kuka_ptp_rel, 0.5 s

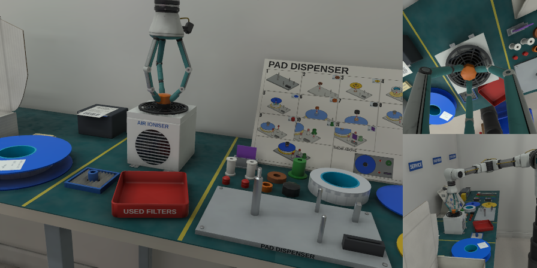R joints 81 26 -87 85 82 -88 -156, 646 -85 171, 0 0 -100, -81 -58 0, 29, tips 0 -23 198, 14 11 198, -19 9 199. Torso joints 425. Base. Camera -164 -382 362, 92 22 -32, 25 -97 6

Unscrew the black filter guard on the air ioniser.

PTP_REL {A1 -0.72, A2 -0.19, A3 1.04, A4 -0.22, A5 -0.50, A6 -0.72, A7 15.75}
GRIP(36.6)
SET_thumb({thumb_x 0.0, thumb_y -23.2, thumb_z 6.2})
SET_index({index_x 24.1, index_y 17.6, index_z 10.0})
SET_middle({middle_x -27.7, middle_y 17.8, middle_z 10.9})
